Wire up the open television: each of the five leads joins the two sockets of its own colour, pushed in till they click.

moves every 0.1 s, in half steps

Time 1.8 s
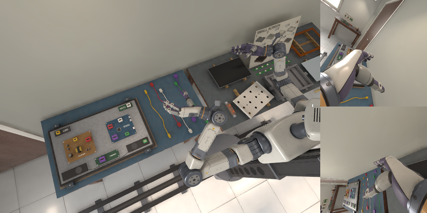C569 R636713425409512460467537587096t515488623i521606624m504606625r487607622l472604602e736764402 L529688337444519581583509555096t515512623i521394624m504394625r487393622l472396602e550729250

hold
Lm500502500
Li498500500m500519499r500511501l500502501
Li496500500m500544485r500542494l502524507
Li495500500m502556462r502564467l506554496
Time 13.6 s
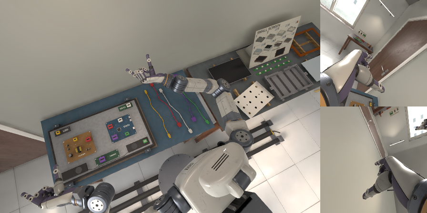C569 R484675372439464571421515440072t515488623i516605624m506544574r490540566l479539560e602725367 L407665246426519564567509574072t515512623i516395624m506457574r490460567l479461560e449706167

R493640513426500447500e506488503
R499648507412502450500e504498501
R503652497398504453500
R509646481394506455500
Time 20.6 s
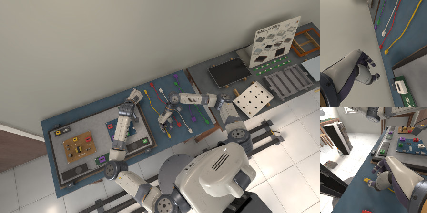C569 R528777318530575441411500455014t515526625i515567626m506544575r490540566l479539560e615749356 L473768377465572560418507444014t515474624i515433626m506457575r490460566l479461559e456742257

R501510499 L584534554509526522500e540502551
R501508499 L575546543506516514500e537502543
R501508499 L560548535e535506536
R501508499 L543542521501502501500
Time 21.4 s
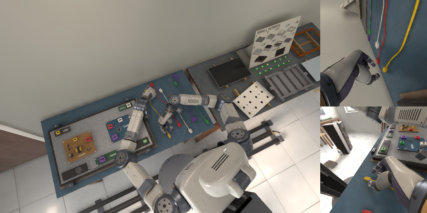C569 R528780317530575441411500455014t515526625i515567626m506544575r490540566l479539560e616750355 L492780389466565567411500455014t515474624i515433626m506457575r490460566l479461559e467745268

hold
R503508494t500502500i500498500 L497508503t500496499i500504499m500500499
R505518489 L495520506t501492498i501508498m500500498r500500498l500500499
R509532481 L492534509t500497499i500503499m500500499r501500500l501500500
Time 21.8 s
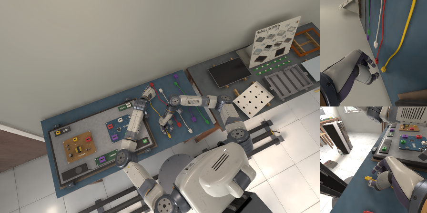C569 R529782316530575441411500455012t515528625i515566626m506543575r490540566l479539560e616751355 L491783390466565567411500455007t515469623i516438624m506457573r490460565l478461559e468745269

R508536480 L492538509500502500500t501494499i501505499m500500499r500500499l500500499
R507536484 L495536506t501492498i501508498m500500497r500500497l501500497
R503530491t500506500i500494500 L497528503t500500501i500500501m500500501r500500501l500500501
R501520499 L500518500t499501502i499499502
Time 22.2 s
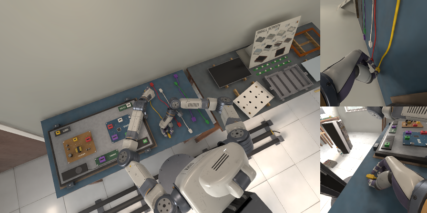C569 R530789313530575441411500455007t515531625i515563626m506543575r490540566l479539560e618754352 L490788391467565568410500456001t515465623i516441624m506457572r490460565l479461558e470746270

R500512500t500506500i500494500 L499514499t500503501i499497501r500500502l500500502
Rt499506500i501494500 Lt501496499i500504498m500500499r500499499l500500499
Rt499506500i501494500 Lt501491497i501509497m500500497r500500497l500500497
Rt498505498i500495498 Ll501500497
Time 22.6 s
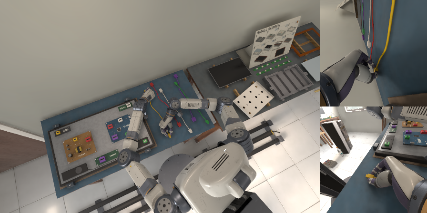C569 R530789313530575441411500455003t517533626i516559627m506543575r490540566l479539560e617754352 L490790391466565568410500456002t515466623i516441624m506457572r491460564l479461558e470747270

Rt499512495i502489495m500500498r500501498l500500498 Lm500500497r500500497
Rt500520492i503482492m500500497r500500497l501500497 Lm500500497r500500497l501499498
Rt500522492i503480492 L499502501m500500497l501500498
Rm500500497r500500497l501501497 Lt501492498m500500497r499500497l500500498
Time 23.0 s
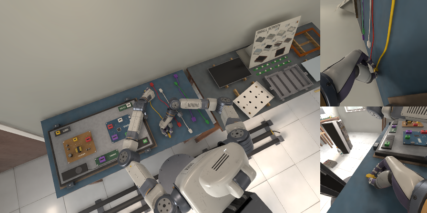C569 R530789313530575441411500455001t517534624i516557625m506544572r490540564l479539557e617754352 L490790391466565568410500456002t515466623i516441625m506456569r491460561l479461555e470747270

Rm500500497r500500497 Lm500500497l500500498
Rm500500497l500500498 Lm500500497r500500497l500500498
Rm500500497r500500497l500500498
Lm500500497r500499498l500499498
Rt500521492m500500497r500501497l500501498
hold
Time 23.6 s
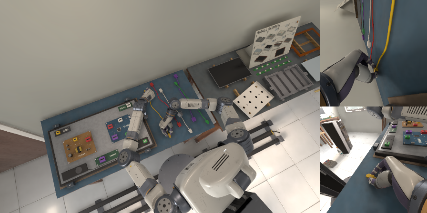C569 R530789313530575441411500455001t517534625i516557625m506544567r490540559l479540553e617754352 L490790391466565568410500456002t515466624i516441625m507456564r490459557l479460552e470747270

Rm500500497r500501498l500501498 Lm500499499r500499499l500499499
hold
Rm500500497r500501498 L499502501
Lr499498499l500499500
hold
Rm500501499r499502499l500501500 Lt501491497i501509497
Lt501493498i501507498
hold
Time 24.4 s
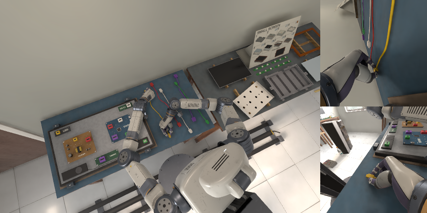C569 R530789313530575441411500455002t517534624i516557625m506545563r490543556l478542551e617754352 L490790391466565568410500456002t515465623i516441625m507455563r490457556l478458551e470747270

R501500501 L500498500
R500492503 L500490500t501491498i501509498
R499478504 L500474497499498499500t501493498i501508498
R497460503503500500500t500515495i502486495 L497456492500498497500
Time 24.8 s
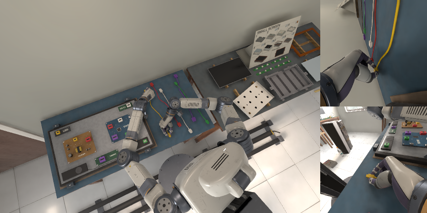C569 R530787314530575441411500455002t516535624i516558626m506545563r490543556l478542551e617753353 L490787390466566567411500455002t515465624i516441625m507455563r490457556l478458551e469746269

R495446506507502501500t500509497i502491497 L492440485500492492500
R490438507516502504500 L484428482498484482500
R483440512524504504500 L473422480496474469500
R476450513534506505500 L464420477494464456500
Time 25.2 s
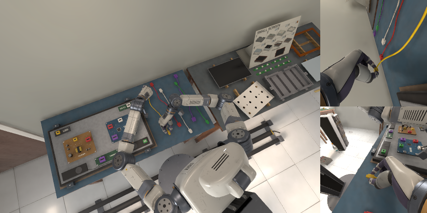C569 R528776316527583451410504457002t516534624i517558626m506545563r490543556l478542551e616748356 L486773386468572562418512444002t515465624i516441625m507455563r490457556l478458551e464744266

R468460516540506507500 L457418476494454448500
R461468518544508509500 L455416477494446445500
R458476518544508509500 L455418477494442448500
R458478521544510509500 L455420477494438451500
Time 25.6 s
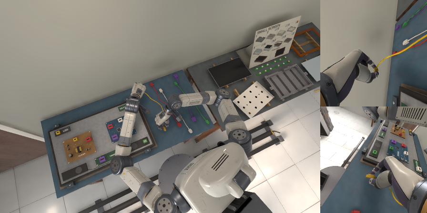C569 R521771320521594473408510463002t516534624i517558626m506545563r490543556l478542551e610742360 L479759382476583550447532421002t515465624i516441625m507455563r490457556l478458551e462745262

R457478520544510511500 L454420476497436453500t501491498i502509497
R457480520544510511500t502510497e458470513 L457420476497434456500t501489497i502511496
R457480520544510514500 L457418476496432458500t501487496i502513495e500480517
R458480521544510514500 L457418476496432461500t502485495i502515494e492462523
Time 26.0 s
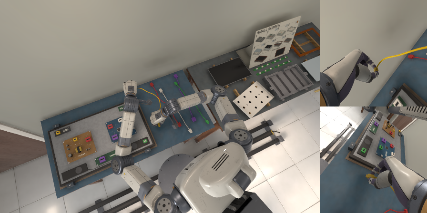C569 R512767325513599501404512473002t517534624i517558626m506545563r490543556l478542551e601737363 L470743376483591539498539408002t515465624i516441625m507455563r490457556l478458551e463745263

R457482520543510516500 L457418476496430463500t502483494i503516494e495458531
R455480521543510516500 L457418476496428466500t502481493i503518493e495444537
R460484520540508516500 L460424479496430469500e495436537
R464484518537508516500 L463430481495438473500e500434538
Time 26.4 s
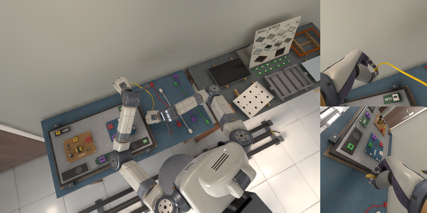C569 R502762331502595532402508484002t517534624i517558626m506545563r490543556l478542551e593734363 L460725371490595529555530422001t515465624i516442625m507455563r490457556l478458551e461735269

R472490512529506513500 L471448484495450479500t503482493
R480492509520504508500 L481462488497466486500e503462523
R489496506511502505500 L490478493497480492500t503485495i503515494e498470511
Lt502491498i502509497e494482503
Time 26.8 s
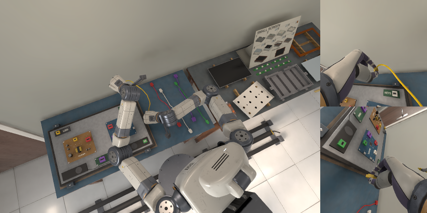C569 R498761333498590544401504487002t517534624i517558626m506545563r490543556l478542551e588733362 L457718368493597525573522435001t515465624i516441625m507455563r490457556l478458551e462726274

Lt501494498i501507497
Lt501493498
hold
Li501507498
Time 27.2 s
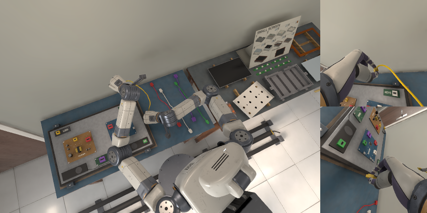C569 R498761333498590544401504487002t517534624i517558626m506545563r490543556l478542551e589734362 L457719368493597525573522435003t515466624i516441624m507455563r490457556l478458551e461725274

hold
L500498500
hold
hold
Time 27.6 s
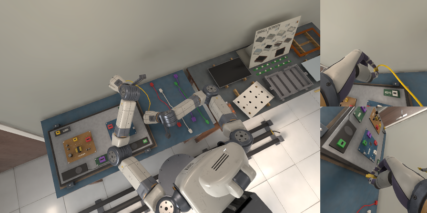C569 R498761333498590544401504487002t517534624i517558626m506545563r490543556l478542551e589734362 L457718368493597525572522435003t515466624i516441625m507455563r490457556l478458551e461725274

hold
B500501501
B502508510
B506522527
R494500497501500499500 B510537544
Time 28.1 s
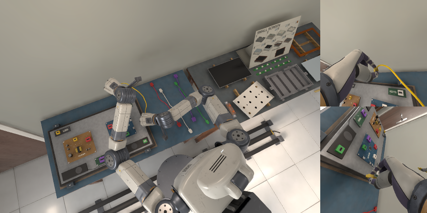C569 R489761327495590543402503482002t517534624i517558626m506545563r490543556l478542551e581734361 L447718361491597524575523438003t515466624i516441625m507455563r490457556l478458551e456725269

B514547557
B517550562
Rt502510497 B518546559
L508498504500500500500 B516536548
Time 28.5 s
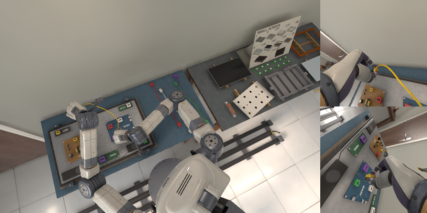C569 R453761302489590543406505465002t517534624i517558626m506545563r490543556l478542551e539734353 L404719327488597523585522453003t515466624i516441625m507455563r490457556l478458551e433725240

B512523532
B505509514
hold
hold
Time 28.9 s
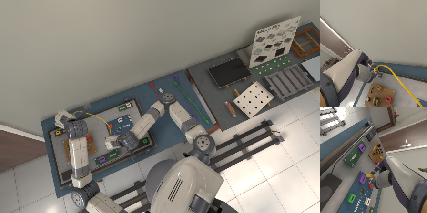C569 R446761297487590542408504462002t518534624i517558626m506545563r490543556l478542551e525733349 L397718320487597522587522456003t515466624i516441625m507455563r490457556l478458551e426725230

hold
hold
hold
hold
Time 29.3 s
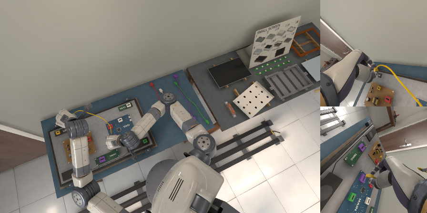C569 R446761297487590542408504461002t518534624i517558626m506545563r490543556l478542551e526734349 L397719320487597522587522456003t515466624i516441625m507455563r490457556l478458551e426725231

hold
hold
hold
hold
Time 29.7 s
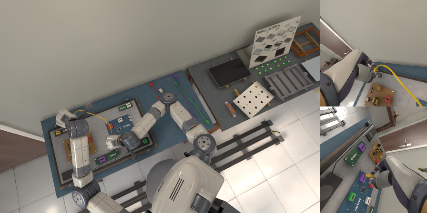C569 R447761297486590542408504462002t518534624i517558626m506545563r490543556l478542551e526734349 L397718320487597522587522456003t515466624i516441625m507455563r490457556l478458551e426725231

R490500506501500502500 L492506498502496499500
R478500514504500502500 L485512498504492500500
R459500525505500504500 L471524494508484498500
R442500535507500507500 L460536492511478495500
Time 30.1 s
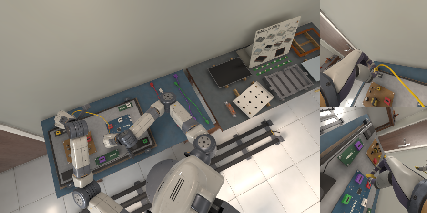C569 R441761301485588544408503462002t518534624i517558626m506545563r490543556l478542551e525733349 L394721320486596525590523464002t515466624i516441625m507455563r490457556l478458551e426727230

R425500546511500510500 L446546488516472495500
R415500552512500512500t501511497i501489496 L441552487517468494500
R410500555512500512500t501513496i502487495 L436554488519466493500
R410500555512500512500t501515495i502485494 L436554488519466493500
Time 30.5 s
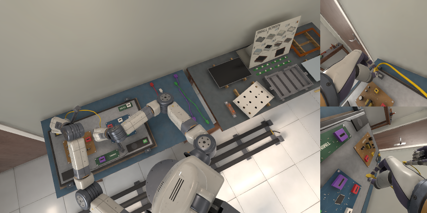C569 R424760311479584551408500462002t518534624i516558625m506545563r490543556l478542551e521732347 L382731318484593533597521487002t515466624i516441625m507455563r490457556l478458551e427733228

R408500556512500512500t501517494i503484493e466486483 L435554486522466494500
R408500556513500513500t501519493i503482492e466484483 L437556485524468493500
R408498556513500513500t501521493i503480492 L437556485524468493500
R408500556513498513500 L437556485525470492500
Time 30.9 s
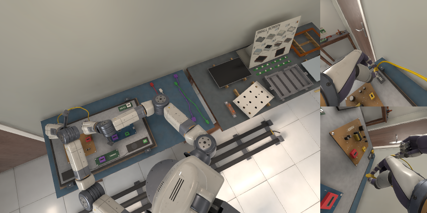C569 R405760323473577558408496462002t518535624i516558625m506545562r490543556l478542551e514729343 L369742315480588543598516512002t515466624i516441625m507455563r490457556l478458551e429738226

R408500556512498512500 L438554486526472493500
R411502554512500512500i504479491 L438556486528472492500t500492498
R417500548510500513500 L441558487528474492500
R430498543509500511500 L443562488526476493500t500491497i501508497e506512494
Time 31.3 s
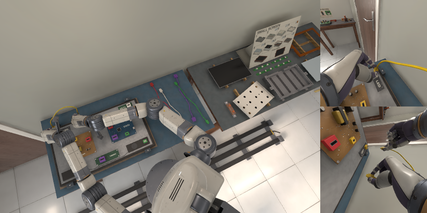C569 R388760333468571563408492461001t518535625i516558625m506545562r490543556l478542551e506728336 L356753313476580555595506532002t515465624i516441625m507455563r490457556l478458551e431742225

R449498531507500507500 L453566489523482495500t501492498i501507498
R466500521506500506500 L466572490517486497500t501491497i501508497
R483500510 L480570494511492498500t502489497i502510497
Rt500514495i503485494 L492558498t501492498i501508498
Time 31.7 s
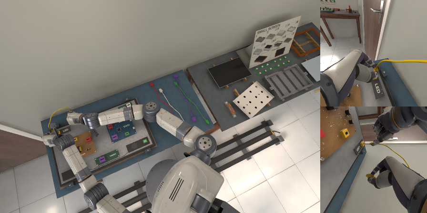C569 R382760337465568565408491461001t518535625i516558625m506545562r490543556l478542551e501726332 L350767312473574561592500540002t515465624i516441625m507455563r490457556l478458551e433745225

Rt499508497i501490496 L497540499
L500522500
Rt499509497i501490497 L500508500
Rt500510497
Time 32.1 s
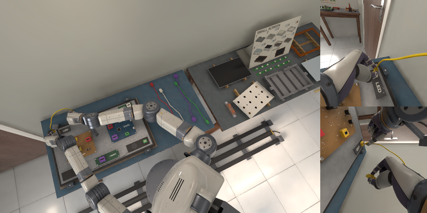C569 R382760337465568565408490461003t517533624i516558625m506545562r490543556l478542551e501726332 L350771312473574561592501540002t515465624i516441625m507455563r490457556l478458551e434747225

L500500500
hold
hold
L501504502500496500500
L503508501502492499500
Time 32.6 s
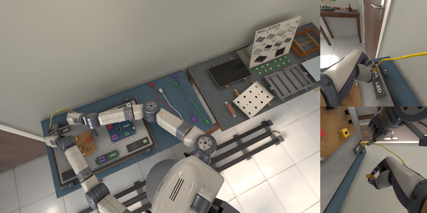C569 R382760337465568565408490461003t517533624i516558626m506545562r490543556l478542551e501726332 L350771312473574561591501540002t515465624i516441625m507455563r490457556l478458551e434747225

L503510501
L500508500
L500506500
L500506500
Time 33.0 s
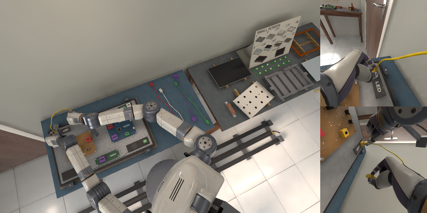C569 R382760337465568565408490461003t517533624i516558626m506545562r490543556l478542551e501726332 L350773312471574561590500543002t515465624i516441625m507455563r490457556l478458551e435747226

L500506500
L500506500
L500506500
hold
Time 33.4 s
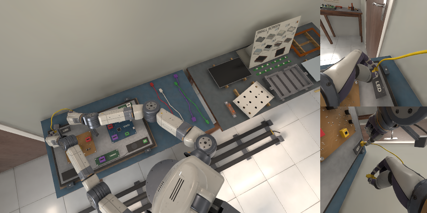C569 R382760337465568565408490461003t517533624i516558626m506545562r490543556l478542551e501726332 L350774312471574561590500543002t515465624i516441625m507455563r490457556l478458551e435748226

hold
Lt502490497i502510497
Lt502488496i502512496
Lt502486495i502514495
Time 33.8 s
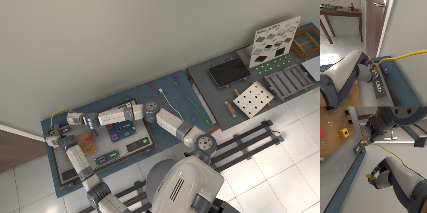C569 R382760337465568565408490461003t517533624i516558626m506545562r490543556l478542551e501726332 L350774312471574561590500543002t516465624i516441625m507455563r490457556l478458551e435748226

Lt501484494i502516494
Lt502483493i503518493
Lt502482493
L501504502t503475489i505526488
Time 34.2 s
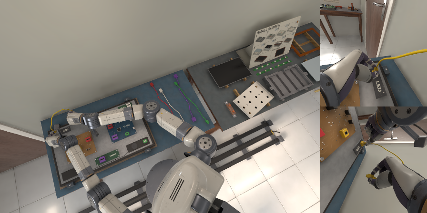C569 R382760337465568565408490461003t517533624i516558626m506545562r490543556l478542551e501726332 L350774312471574561590500543001t516464624i516441625m507455563r490457556l478458551e435748226

L501508502500502500500t503473488i505527487
L501512502500504500500t503472487i506529486
L501516502
L499518503499504498500
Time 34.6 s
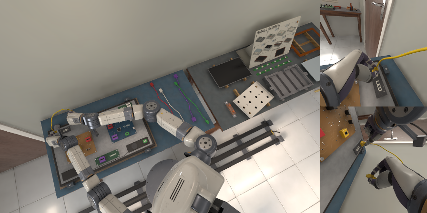C569 R382760337465568565408490461003t517533624i516558626m506545562r490543556l478542551e501726332 L350775312472574562591500541000t516463623i516441625m507455563r490457556l478458551e435748225

L499520503499504498500
L501520502499504498500
L501522502499504498500
L499524503499504498500
